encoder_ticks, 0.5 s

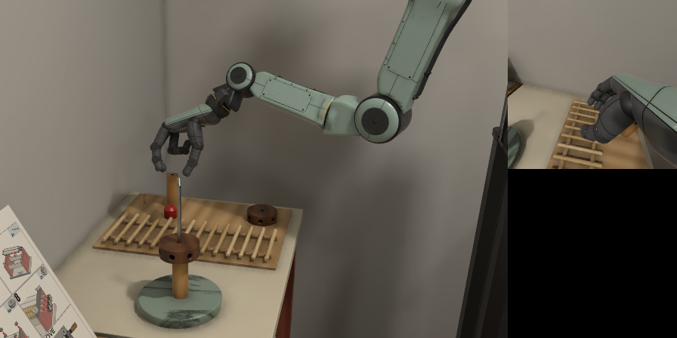R joints 21 10 91 29 -66 -7, 644 -65 193, 9 41 -91, 99 -16 3, 47, tips 20 23 148, 31 89 150, 8 90 150, -13 49 79. Torso joints 843. Camera 246 1213 712, 15 -92 -36, -98 -17 3
2281,2159,3085,2382,1292,1971,47,20,23,148,31,89,150,8,90,150,-13,49,79,843

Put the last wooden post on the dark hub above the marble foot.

2375,2269,2868,2401,1374,1916,50,19,22,149,30,90,150,8,91,150,-13,48,80,843
